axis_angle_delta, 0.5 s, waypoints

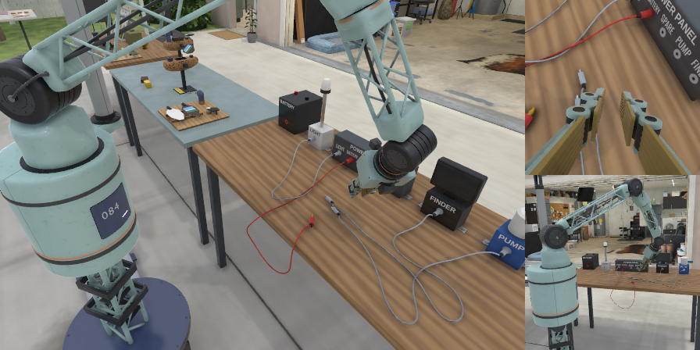R 776 374 100, -25 53 -81, 90 44 2, 26. Base. Camera 775 -515 742, -28 77 -57, 94 35 0

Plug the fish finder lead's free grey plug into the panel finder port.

position: -7.7 2.3 -2.2; rotation: -0.03 0.03 1.00 22.2
base: 0.0 0.0 0.0
